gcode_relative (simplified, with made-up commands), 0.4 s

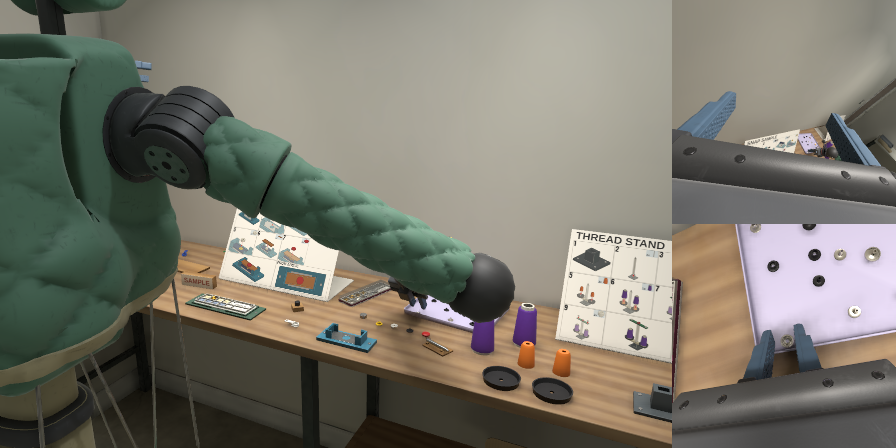R 782 -442 40, 55 -11 -83, -19 -98 0, 25. L 759 457 679, 71 -69 -13, -63 -71 33, 110. Base. Camera -614 -808 711, 87 39 -29, 41 -91 -1

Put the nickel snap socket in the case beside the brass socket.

T1 G91 G1 X-0.3 Y-0.5 Z-15.7
